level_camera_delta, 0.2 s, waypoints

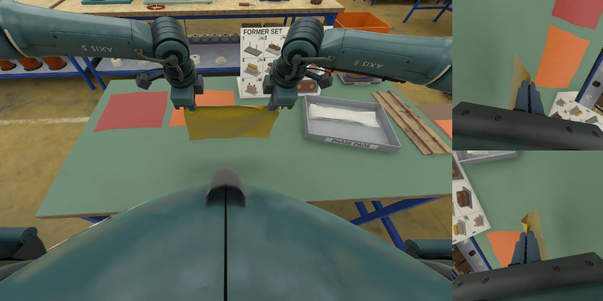R 137 341 400, 0 95 31, 1 31 -95, 2. L -101 342 399, 0 95 31, 0 -31 95, 2. Base. Head 0 55. Camera 1418, 0 82 57, 100 0 0

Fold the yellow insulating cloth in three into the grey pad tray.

R500500500500500500501 L500500499500500500501 B502478501 E501500
